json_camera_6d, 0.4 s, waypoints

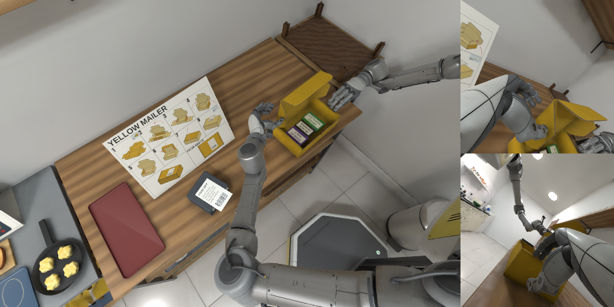R 454 -195 1013, -55 69 48, -59 9 -80, 47, tips 13 19 134, 25 82 136, 6 84 136, -11 84 132. L 168 -148 872, 79 -35 50, 57 72 -40, 47, tips 13 -19 134, 25 -83 135, 7 -82 135, -11 -83 131. Base. Camera 916, -5 -43 -90
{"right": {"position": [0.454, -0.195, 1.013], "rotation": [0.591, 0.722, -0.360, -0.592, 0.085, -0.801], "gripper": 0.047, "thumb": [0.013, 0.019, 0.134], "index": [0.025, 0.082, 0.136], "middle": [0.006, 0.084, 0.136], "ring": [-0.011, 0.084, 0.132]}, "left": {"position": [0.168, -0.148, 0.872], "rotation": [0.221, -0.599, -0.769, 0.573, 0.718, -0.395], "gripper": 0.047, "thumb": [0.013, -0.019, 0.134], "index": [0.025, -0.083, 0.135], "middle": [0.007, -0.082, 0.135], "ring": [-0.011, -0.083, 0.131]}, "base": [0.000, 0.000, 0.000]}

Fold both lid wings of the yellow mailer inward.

{"right": {"position": [0.454, -0.190, 1.021], "rotation": [0.588, 0.717, -0.374, -0.615, 0.096, -0.783], "gripper": 0.033, "thumb": [0.014, 0.019, 0.134], "index": [0.025, 0.080, 0.135], "middle": [0.006, 0.066, 0.132], "ring": [-0.011, 0.083, 0.132]}, "left": {"position": [0.199, -0.165, 0.888], "rotation": [0.214, -0.601, -0.770, 0.572, 0.716, -0.400], "gripper": 0.041, "thumb": [0.014, -0.023, 0.134], "index": [0.025, -0.079, 0.135], "middle": [0.007, -0.078, 0.135], "ring": [-0.011, -0.079, 0.131]}, "base": [0.000, 0.000, 0.000]}
